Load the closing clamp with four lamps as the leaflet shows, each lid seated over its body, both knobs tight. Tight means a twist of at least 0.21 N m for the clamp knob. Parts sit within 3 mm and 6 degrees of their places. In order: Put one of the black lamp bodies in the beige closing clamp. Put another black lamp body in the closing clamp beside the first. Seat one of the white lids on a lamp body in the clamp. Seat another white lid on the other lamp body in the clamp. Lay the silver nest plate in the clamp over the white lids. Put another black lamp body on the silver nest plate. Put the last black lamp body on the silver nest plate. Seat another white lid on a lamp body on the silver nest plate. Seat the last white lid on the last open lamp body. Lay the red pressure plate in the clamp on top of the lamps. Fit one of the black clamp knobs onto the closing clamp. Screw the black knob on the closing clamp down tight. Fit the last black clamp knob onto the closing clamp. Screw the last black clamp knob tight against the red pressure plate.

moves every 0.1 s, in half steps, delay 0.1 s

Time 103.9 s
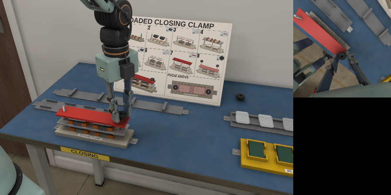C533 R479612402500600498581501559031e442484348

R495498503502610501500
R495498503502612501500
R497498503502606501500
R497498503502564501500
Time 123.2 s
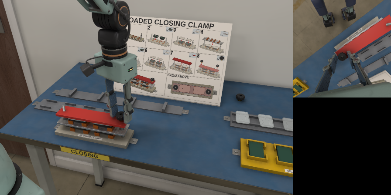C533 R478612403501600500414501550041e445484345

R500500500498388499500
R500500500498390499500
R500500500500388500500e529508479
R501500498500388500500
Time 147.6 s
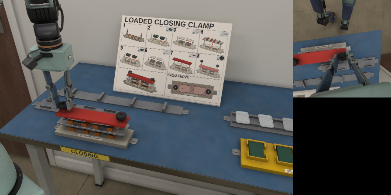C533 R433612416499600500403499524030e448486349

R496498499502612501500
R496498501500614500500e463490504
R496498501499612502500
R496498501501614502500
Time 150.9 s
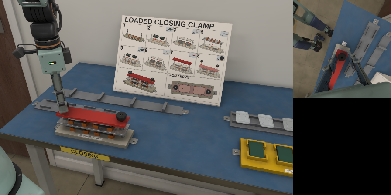C533 R432612416500600501454499589041e437483350

R499500498498386499500e542512497
R500500500498388499500
R502500501500386500500e559520496
R500500500500386500500
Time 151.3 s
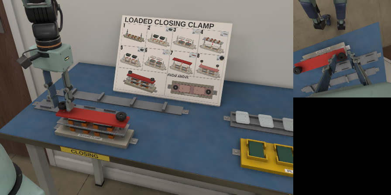C533 R432612416499600500402499521041e446485349

R500500500501388498500e569530499
R500500500501388498500
R501502498498388499500
R500502500498386499500
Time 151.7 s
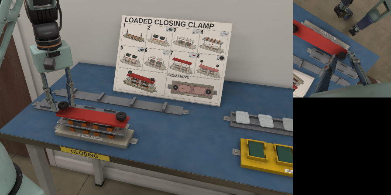C533 R433612416500600500420500440041e460492348

R499500502500386500500e571552507
R500500500500388500500
R501502498498388499500
R500502500498386499500
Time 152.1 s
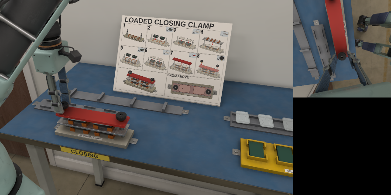C533 R433612416500600500495500400041e476502350

R500500500500386500500e553560511
R501500498500388500500
R498500499500388500500
R498500499500388500500e533556515
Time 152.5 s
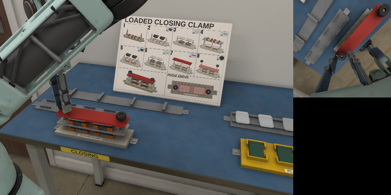C533 R433612416500600499572500431041e487515352

R500502500500384500500
R500502500500386500500
R500500500498388499500e525552515
R500500500501404498500
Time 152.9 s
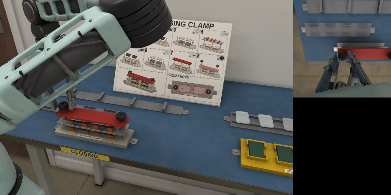C533 R432612416500600500599500512041e494527355

R500500500500450500500
R498500499500486500500
hold
hold
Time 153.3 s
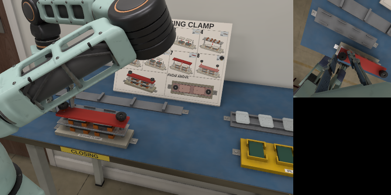C533 R432612416500600500590500544041e497533356

R501500498500502500482
hold
R500500500
hold
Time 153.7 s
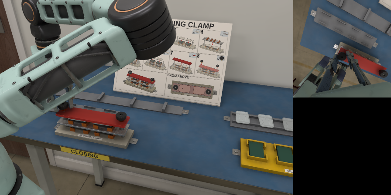C533 R433612416501600500590499543031e497533356

hold
hold
R498500499500518500492
R498500499500562500500e490478497
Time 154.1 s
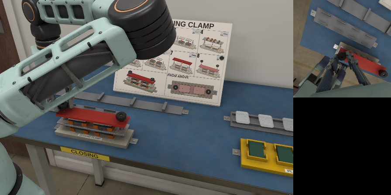C533 R433612416501600500591499542031e497533356

R498500499500598500500
R498500499500612500500
R498500499500614500500
R498500499500614500500e470448488
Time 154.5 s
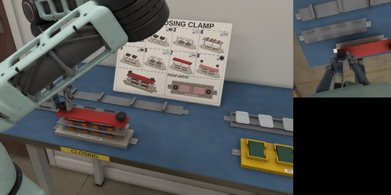C533 R433612416501600500595499470031e493524354

R498500499500612500500
R498500499500614500500
R498500499502614501500
R498500499502614501500
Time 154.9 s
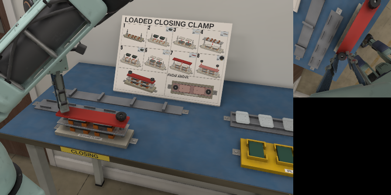C533 R433612416500600499539499408031e485512352

R498498499500612500500e449448490
R498498499500614500500
R498498499500612500500
R498498499500612500500
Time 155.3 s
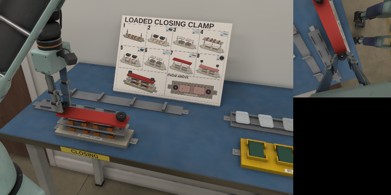C533 R433612416499600500455499411031e473500349

R498498499500612500500e433456496
R498498499500614500500
R498498499500614500500
R496498499500612500500e432470500
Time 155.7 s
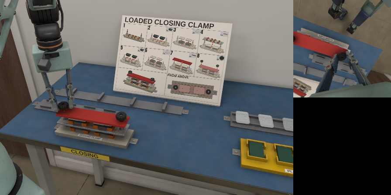C533 R433612416499600500403499477031e458490349

R496498499500612500500
R496498499500614500500
R496498499502614501500e451484503
R496498499502614501500
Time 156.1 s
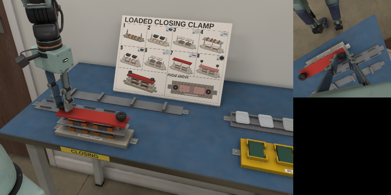C533 R433612416500600500419500558031e443485350

R496498499499614502500
R496498501499612502500
R496498501502612501500
R496498501502612501500
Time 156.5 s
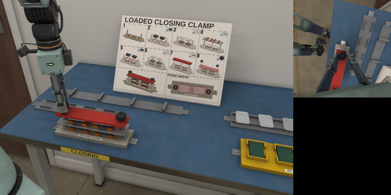C533 R433612416501600500492500600031e436483351

R496498501502614501500
R496498501502614501500e488498499
R495498503502612501500
R495498503502612501500
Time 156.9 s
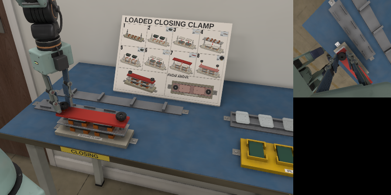C533 R433612415501600499571500570031e432482351

R495498503502594501500
R495496503502552501500
hold
hold
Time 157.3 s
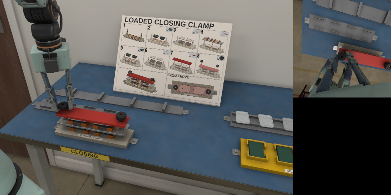C533 R433612415501600499597500522031e430482352

R500500500500500500500
hold
hold
hold
R498500499500498500510
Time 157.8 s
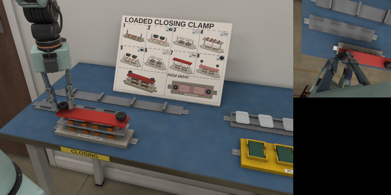C533 R433612415501600499598500522031e430482352

hold
hold
hold
hold
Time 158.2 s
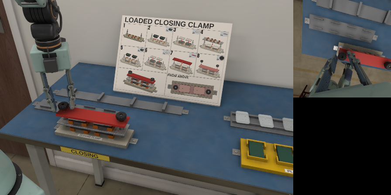C533 R433612415501600499597500522041e430482352

R500500500502470501500
R499498502502422501500
R498498501500394500500
R499498502499386498500
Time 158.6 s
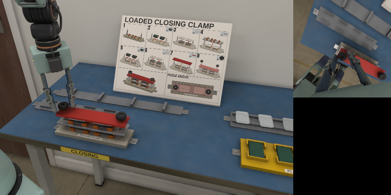C533 R433612416500600500582500557041e430482351

R500500500499386498500
R500500500500386500500e519502497
R500500500500386500500
R500500500500388500500
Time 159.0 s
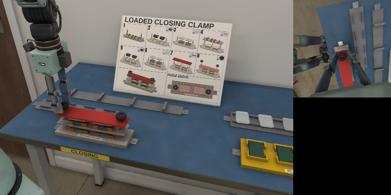C533 R432612416501600500520499598041e433482351

R498500499498386499500e526506497
R500500500498386499500
R502500501500388500500
R500500500500388500500e540510497
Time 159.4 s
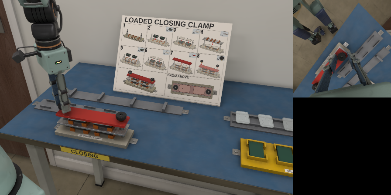C533 R432612416500600500430500572041e438483350

R501502498500386500500
R500502500500388500500e555518497
R500500500501386498500
R502500501499388498500e566526500
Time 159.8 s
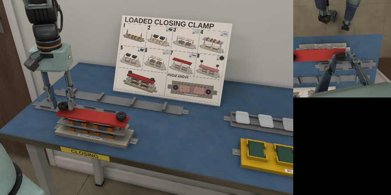C533 R432612416499600500400499493041e448486349

R501500498498388499500
R500502500500386500500
R500500500500388500500e572544503
R500500500498388499500
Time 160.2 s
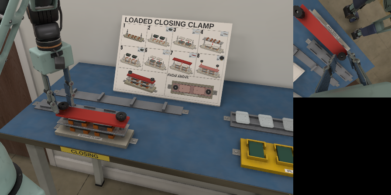C533 R432612416500600500440500420041e463493349

R500502500498386499500
R498502499500386500500
R500500500500388500500e558556508
R500500500500388500500
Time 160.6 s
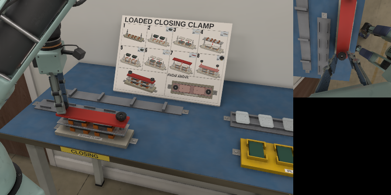C533 R432612416500600500523500403041e477504350

R500500500500388500500
R500500500500388500500e542558514
R500502500500388500500
R500502500500386500500
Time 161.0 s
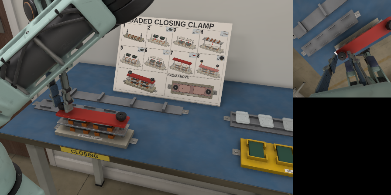C533 R433612416500600500589500454041e488517352

R499500498499386498500e529554514
R500500500501386498500
R500502500500416500500
R501500498498462499500
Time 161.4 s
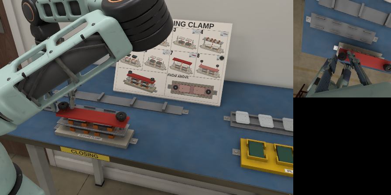C533 R432612416501600500596499527041e495529355

hold
hold
R500500500500502500482
hold
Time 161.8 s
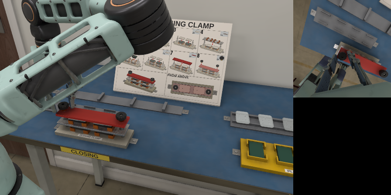C533 R433612416501600500590499543041e496530356

hold
hold
hold
R498500499500530500500
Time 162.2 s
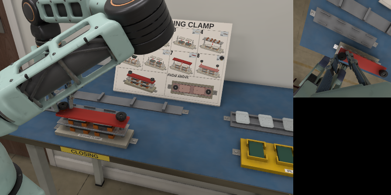C533 R433612416501600500590499543030e496530356

R498500499502576501500e486468492
R498500499502606501500
R498500499500614500500
R498500499500612500500e468448487
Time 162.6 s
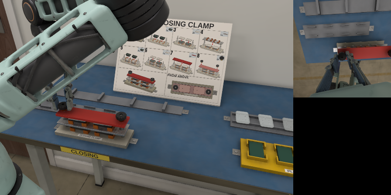C533 R433612416501600500599499485030e493524354

R498500499502614501500
R498500499500612500500
R498500499500614500500
R498500499502612501500e453448489
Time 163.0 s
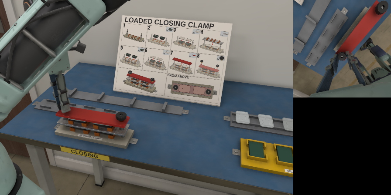C533 R433612416500600499552499415030e484512352

R498500499502614501500
R498500499500614500500
R498500499500614500500
R498500499500612500500e433452494
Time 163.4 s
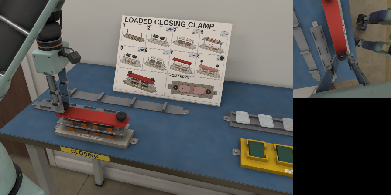C533 R433612416499600500469499405030e473500350

R498500499500614500500
R498500499500616500500e430460499
R498500499500612500500
R498500499500612500500
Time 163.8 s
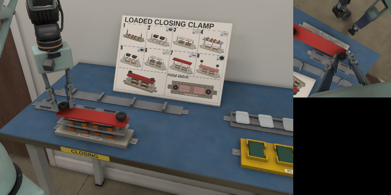C533 R433612416499600500412499453030e458490349

R496498499500614500500e437474503
R496498499500612500500
R496498499500612500500
R496498499500614500500
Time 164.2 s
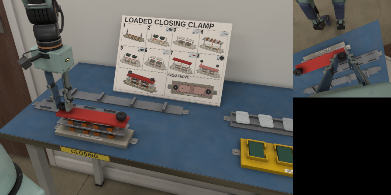C533 R433612416500600500411500547030e444485350

R496498499502612501500
R496498501502612501500e473494499
R496498501502614501500
R496498501501614502500
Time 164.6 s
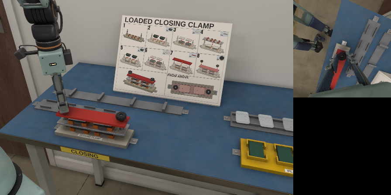C533 R433613416501600500478500597030e436483351

R496498501501614502500
R496498501502612501500
R496498501502612501500
R496498501502612501500
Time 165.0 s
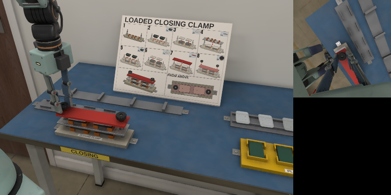C533 R433613415500600499560500580030e432482352

R495498503502612501500
R495498503502582501500
R495498503502536501500
hold
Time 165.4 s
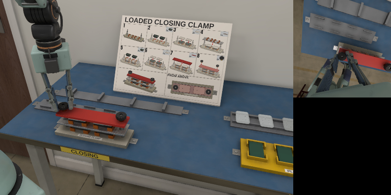C533 R433613415500600499597500523030e429482352

hold
R500500500500500500500
hold
hold
hold
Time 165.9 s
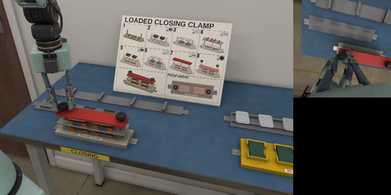C533 R433613415500600500598500520030e429482352

R498500499500498500511
hold
R500500500
hold
R500500500500494500500
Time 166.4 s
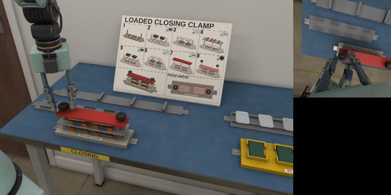C533 R433613415500600500598500521041e429482352

R498500501500456500500
R498498501500412500500
R499498502501392498500
R500500500501388498500
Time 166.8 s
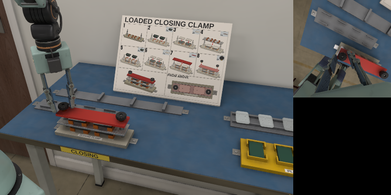C533 R433612416500600500585500553041e429482352

R500500500498386499500
R500500500498388499500e517502499
R500500500500386500500
R501500498500386500500
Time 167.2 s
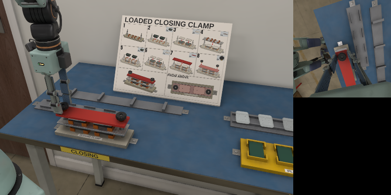C533 R432612416501600500527500596041e432482351

R498500499500386500500e521504498
R500500500500388500500
R502500501500386500500
R500500500499386498500e532508498
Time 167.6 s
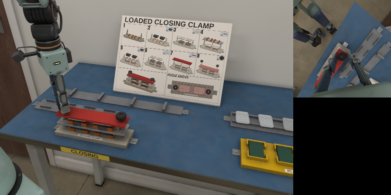C533 R432612416500600501436499577041e436483350

R500502500499388498500
R500502500500388500500
R500500500500390500500e549514497
R501500498500388500500
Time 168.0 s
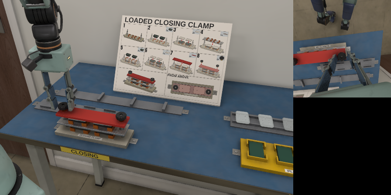C533 R432612416500600500400500501041e443485350

R500500500498388499500
R500500500498388499500e568530500
R500500500500388500500
R501502498500388500500
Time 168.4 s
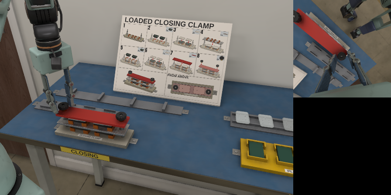C533 R432612416500600500434499425041e457490349

R500502500500388500500
R500500500498390499500e569550507
R502500501499390498500
R500502500500390500500
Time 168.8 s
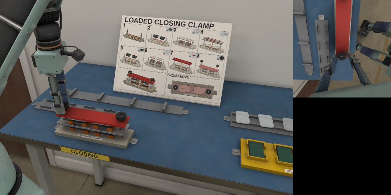C533 R432612416500600499514499401041e472499350

R498502499500388500500
R501500498500388500500
R500500500500388500500e547558511
R500500500498388499500
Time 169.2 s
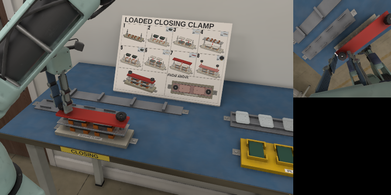C533 R432612416500600500577500436041e484511351

R500502500498388499500
R498502499500394500500e532554511
R501500498500430500500
R500500500500474500500
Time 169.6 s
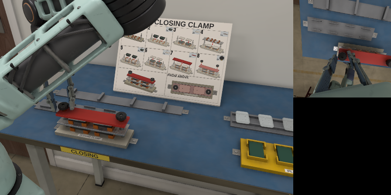C533 R432612416500600500597500525041e492523354

hold
hold
R500500500500500500482
hold
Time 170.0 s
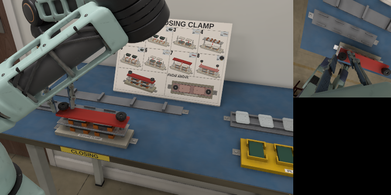C533 R432612416500600500593500536041e493525354

hold
hold
hold
hold
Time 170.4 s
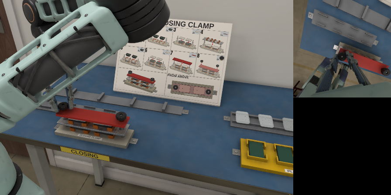C533 R433612416501600500593499537030e493525354

R498500499500506500492
R498500499500542500500
R498500499500584500500
R498500499500604500500e470452489
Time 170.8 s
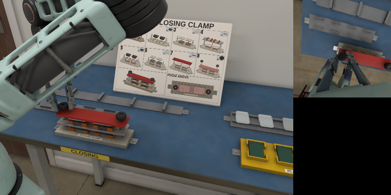C533 R433612416501600500597499524030e492523354

R498500499500610500500
R498500499500610500500
R498500499500610500500
R498500499500612500500e453446491
